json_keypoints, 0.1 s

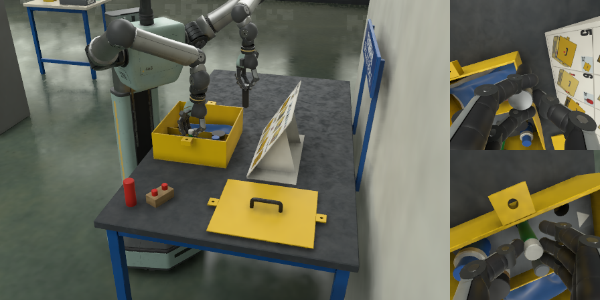R 463 -69 126, -15 -6 -99, -93 -33 16, 17, tips 0 -9 144, 23 26 146, 0 25 146, -23 26 146. L 428 255 238, 1 -1 -100, 96 27 1, 24, tips 0 17 144, 23 6 142, 0 -25 147, -23 8 142. Base. Camera 1702 -969 912, -66 57 -49, 65 76 1
{"right": {"points": [481.0, -61.4, 244.8, 479.9, -62.4, 123.4, 445.6, -74.7, 129.5], "thumb": [0.0, -9.5, 143.5], "index": [23.0, 26.2, 146.5], "middle": [0.0, 25.1, 146.1], "ring": [-23.0, 26.2, 146.2]}, "left": {"points": [427.1, 255.6, 357.7, 449.2, 260.4, 237.9, 407.2, 248.8, 237.6], "thumb": [0.0, 16.6, 144.3], "index": [23.0, 5.8, 142.3], "middle": [0.0, -24.7, 146.7], "ring": [-23.0, 8.4, 142.4]}, "base": [0.0, 0.0, 0.000]}

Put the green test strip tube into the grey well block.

{"right": {"points": [480.2, -61.8, 242.2, 472.4, -65.3, 122.0, 451.6, -72.7, 125.6], "thumb": [0.0, 2.7, 137.4], "index": [23.0, 26.5, 146.5], "middle": [0.0, 8.3, 141.3], "ring": [-23.0, 25.7, 146.0]}, "left": {"points": [427.1, 255.3, 358.0, 442.1, 258.2, 238.1, 414.3, 250.5, 238.0], "thumb": [0.0, 4.2, 139.1], "index": [23.0, 5.5, 142.4], "middle": [0.0, -3.4, 139.1], "ring": [-23.0, 8.1, 142.4]}, "base": [0.1, 0.2, 0.000]}
